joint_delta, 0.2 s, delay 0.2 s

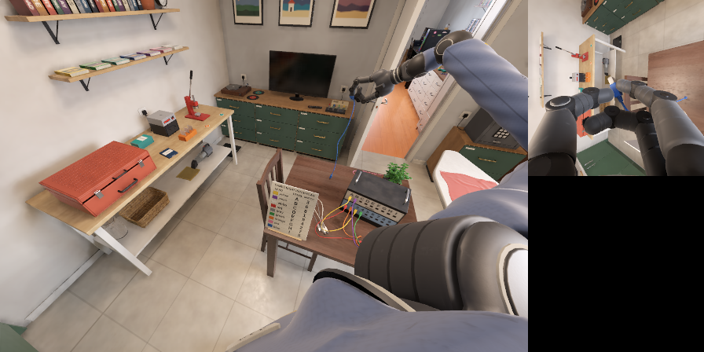R joints 119 100 -98 85 -63 12 -125, 668 -925 1389, 76 12 -63, -56 -36 -75, 0, tips 0 -15 167, 15 9 175, -15 -25 119. Torso joints 915. Base. Camera 123 -57 1735, 61 -39 -69, -54 -84 -1

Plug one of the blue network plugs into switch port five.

R500500501501500501498500t500508496i500489495m500500500 B500500500
